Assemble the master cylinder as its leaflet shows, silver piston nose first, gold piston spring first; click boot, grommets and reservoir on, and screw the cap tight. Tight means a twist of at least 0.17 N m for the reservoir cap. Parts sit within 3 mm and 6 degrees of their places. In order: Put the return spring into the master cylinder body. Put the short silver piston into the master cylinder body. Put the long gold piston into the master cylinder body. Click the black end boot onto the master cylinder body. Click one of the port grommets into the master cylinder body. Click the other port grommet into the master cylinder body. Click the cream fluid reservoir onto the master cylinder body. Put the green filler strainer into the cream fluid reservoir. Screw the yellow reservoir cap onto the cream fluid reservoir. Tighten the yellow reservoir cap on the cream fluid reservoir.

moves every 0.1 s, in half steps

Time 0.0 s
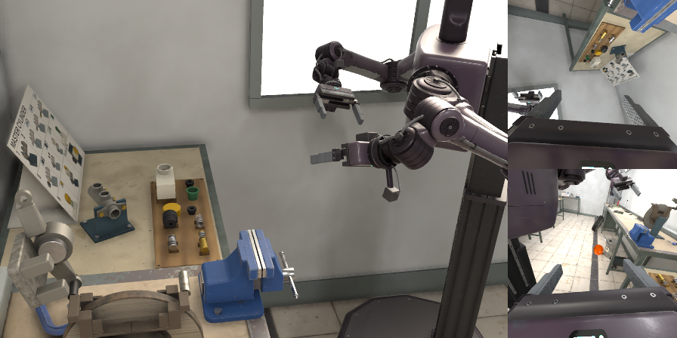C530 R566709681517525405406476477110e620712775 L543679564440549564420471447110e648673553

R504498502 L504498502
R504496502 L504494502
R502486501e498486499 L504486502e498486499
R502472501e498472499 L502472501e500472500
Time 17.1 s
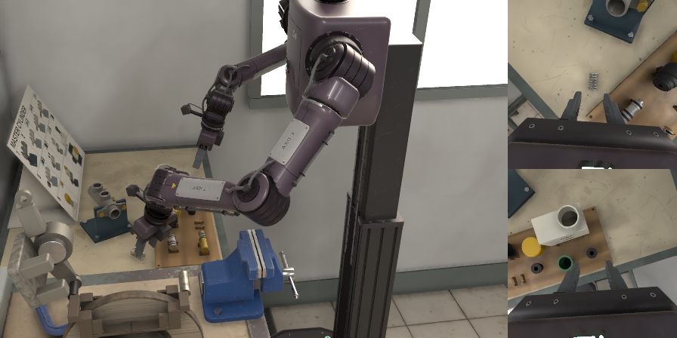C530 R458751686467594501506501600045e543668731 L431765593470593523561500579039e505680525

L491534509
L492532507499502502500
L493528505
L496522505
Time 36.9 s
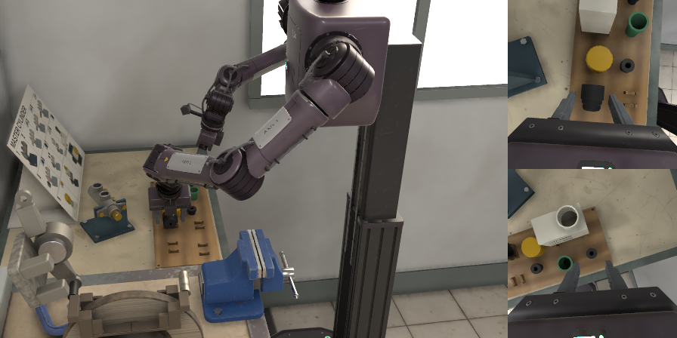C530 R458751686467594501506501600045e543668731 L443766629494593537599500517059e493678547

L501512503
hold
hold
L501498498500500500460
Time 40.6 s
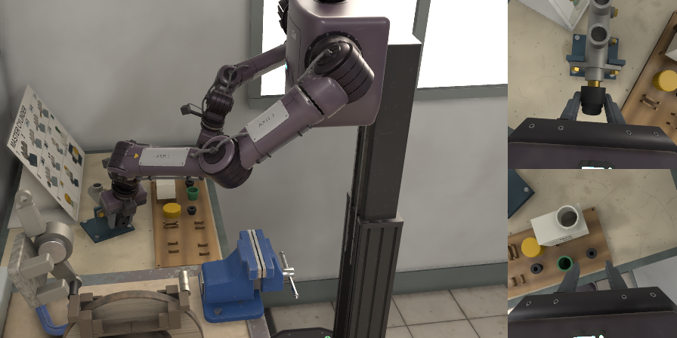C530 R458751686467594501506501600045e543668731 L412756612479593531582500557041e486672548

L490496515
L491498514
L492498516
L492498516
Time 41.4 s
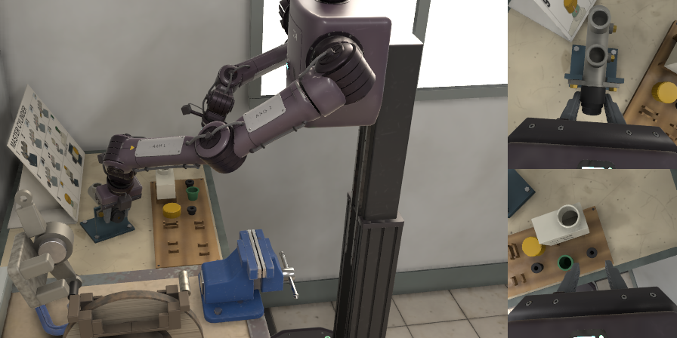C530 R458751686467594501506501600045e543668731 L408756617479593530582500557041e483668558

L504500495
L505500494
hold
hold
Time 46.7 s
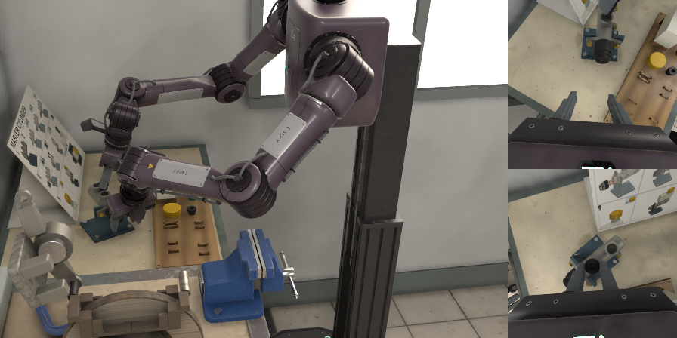C530 R399738630467594500500500600026e482682681 L420744592473588538582500557056e499672522

hold
hold
hold
R502506501
R504512502502500501500
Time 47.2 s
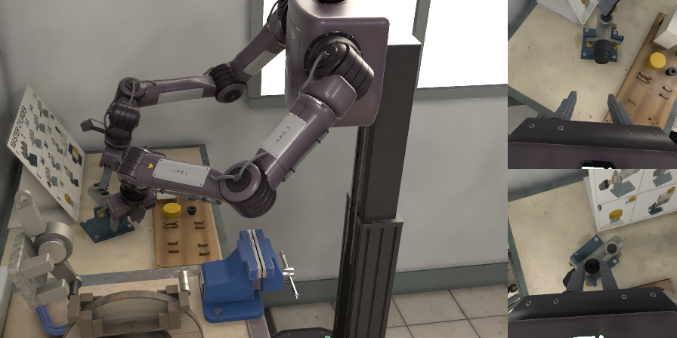C530 R399738630467595500500500600026e482682682 L420744593473588538582500557056e499672522

R504514502
R503512499
R503512499
R503514499
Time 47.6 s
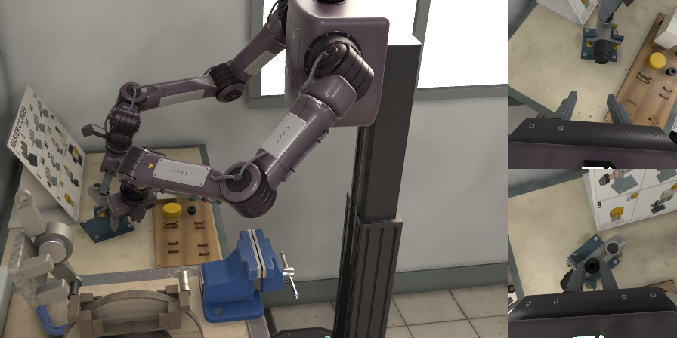C530 R399742630467594500500500600026e482682682 L420744593473588538582500557056e499672522

R504516502
R504522502500500500500
hold
R503508499
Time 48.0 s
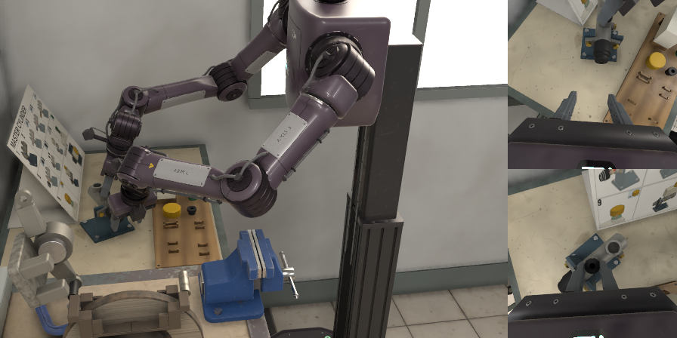C530 R399744630467594501500499600026e482682683 L420744593473588538582500557056e499672522

R503500499
R503494499
R503492499
hold
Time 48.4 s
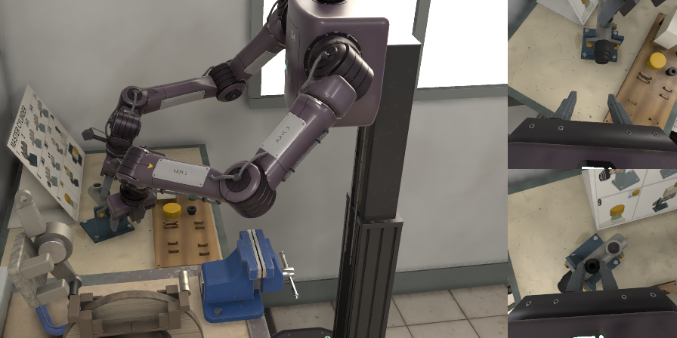C530 R399744630467594501500499600026e482682683 L420744593473588538582500557056e499672522

hold
R503494499499500502516
R503496499
hold
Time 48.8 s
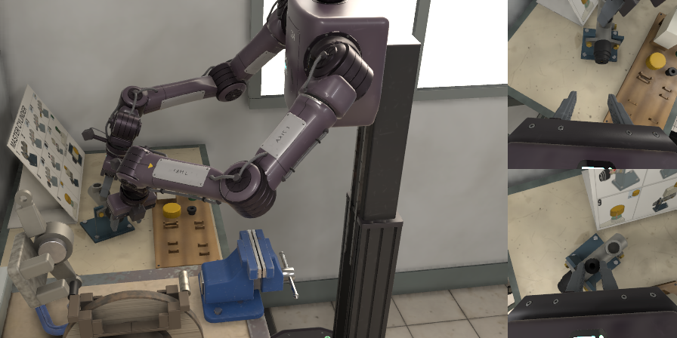C530 R399744630467594501500499600026e482682683 L420744593473588538582500557056e499672522

hold
hold
hold
R504500502
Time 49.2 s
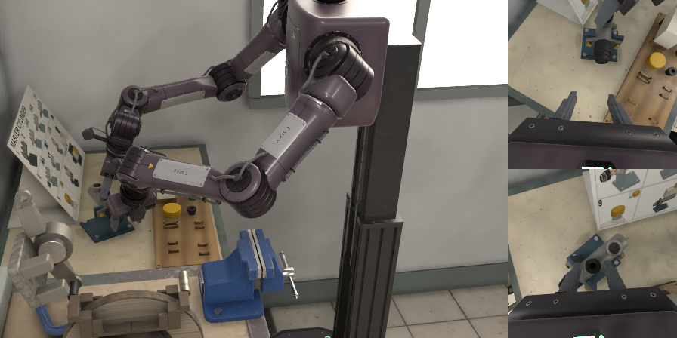C530 R399744630466594500500499600042e482682683 L420744593473588538582500557056e499672522

hold
hold
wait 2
R521480503500496500503
R541466507500494500500
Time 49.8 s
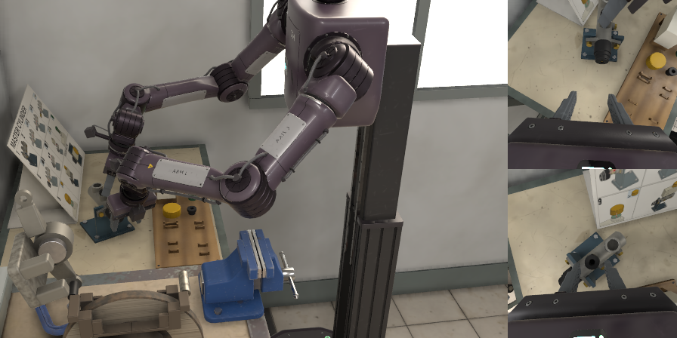C530 R402741630466594500498500600042e483683684 L420744593473588538582500557056e499672522

R567482517500492500500e541526520
R592508526501488498500e560530538
R602522532501488498500e566524552
R602526532498490499500e566514561
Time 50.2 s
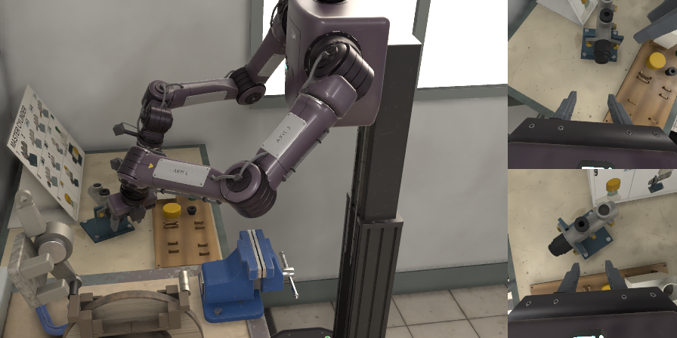C530 R422743636467594497490500600045e496689693 L420744593473588538582500557056e499672522

R601528531499488497500e565502567
R601528531501488498500e564490571
R602528532500488500500e562480574
R602528532498488499500
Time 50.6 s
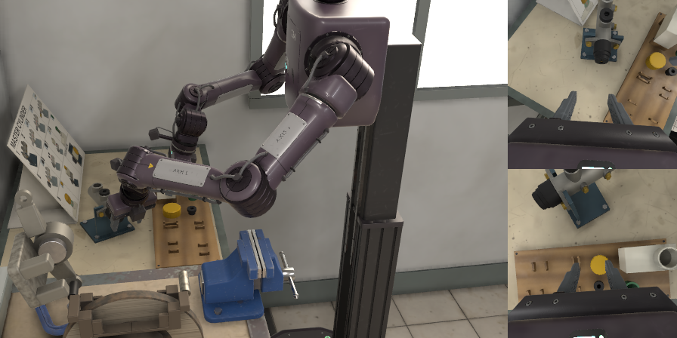C530 R444749643468594494481500598045e511687710 L420744593473588538582500557056e499672522

R599526530499490497500
R589526527501490498500
R560532518500492500500
R531534508500494500500
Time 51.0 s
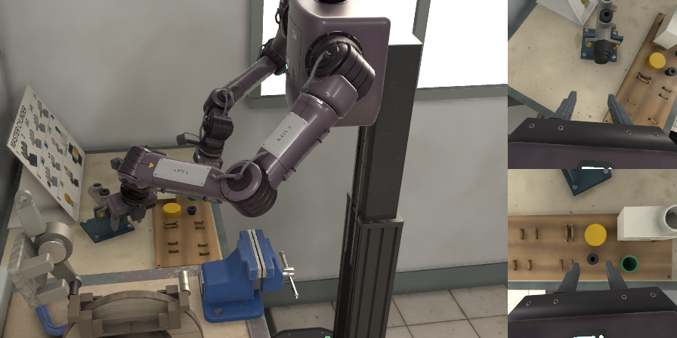C530 R460756649469595492475500597045e519677724 L420744593473588538582500557056e499672522

R512520503500496500500
hold
hold
L503498499
R503502499
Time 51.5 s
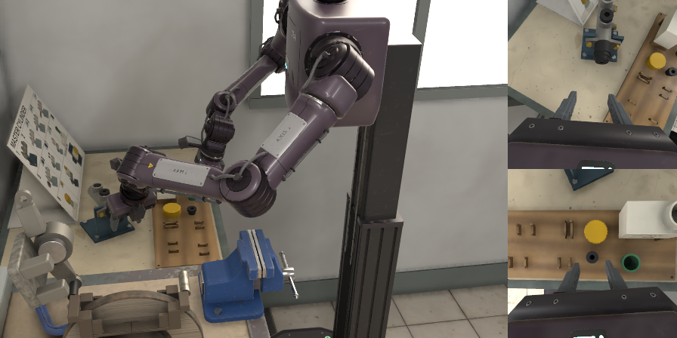C530 R460758649469595491474500596045e519676725 L420744593473588538582500557056e499672522

R499514497
R494528495
R489532495
R489532495
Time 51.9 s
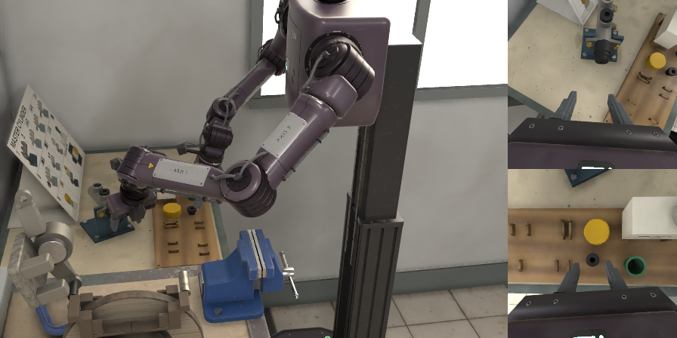C530 R459763648469595491474500596045e518678723 L420744593473588538582500557056e499672522

R493528497
R495522497
R498512499
hold
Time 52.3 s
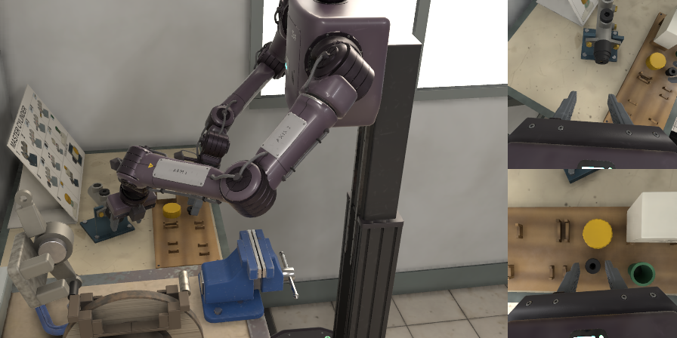C530 R457768648469595491474500596045e517679721 L420744593473588538582500557056e499672522

hold
R502500501500500500460
R502500501500500500460
R503498499500500500460
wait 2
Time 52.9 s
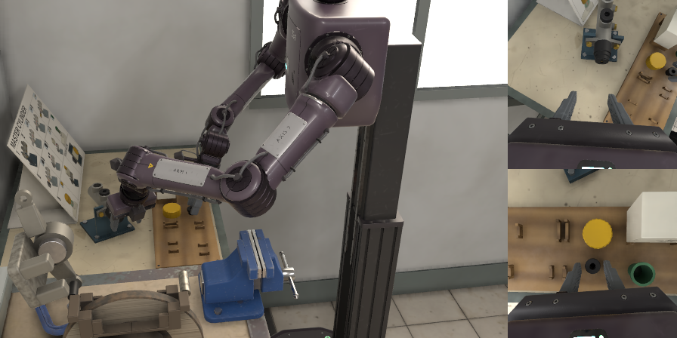C530 R457768648469595491474500596033e517679721 L420744593473588538582500557056e499672522

R501500498500500500467
hold
hold
hold
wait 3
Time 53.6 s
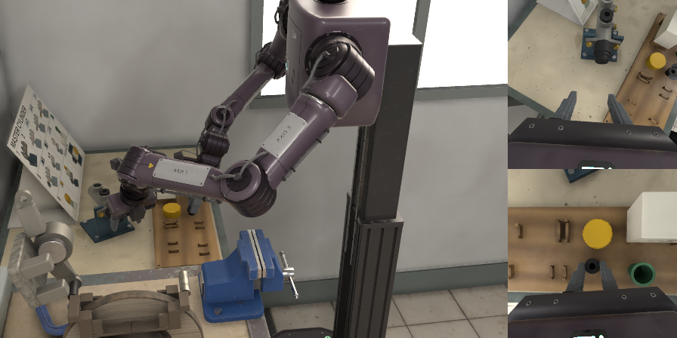C530 R457768648469595491474500596026e517680721 L420744593473588538582500557056e499672522

R502474501
R496450500
R470442497e494510488
R439446493e481524466
